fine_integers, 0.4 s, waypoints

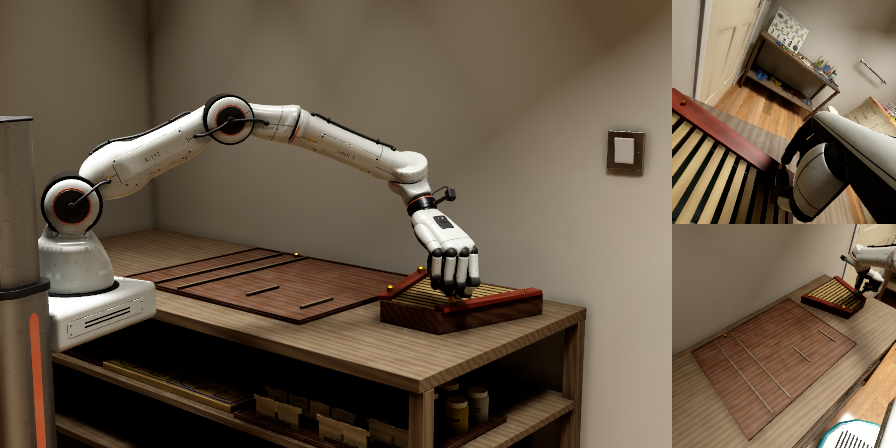R 492 -655 893, -1 0 -100, -47 -88 0, 2, tips 24 49 155, 26 81 157, 9 63 94, -14 59 83, -31 58 76. Base. Camera -1376 -1373 1414, 87 46 -18, 47 -88 0
49178,-65535,89310,30477,-7551,-141,175,2446,4879,15509,2565,8099,15685,933,6268,9357,-1411,5941,8340,-3075,5810,7557,0,0,0

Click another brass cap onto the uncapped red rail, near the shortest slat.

49237,-65521,88843,30477,-7553,-143,0,2457,5198,15321,2561,7806,15511,932,6237,9549,-1414,5943,8442,-3002,5771,7658,-14,-21,-1
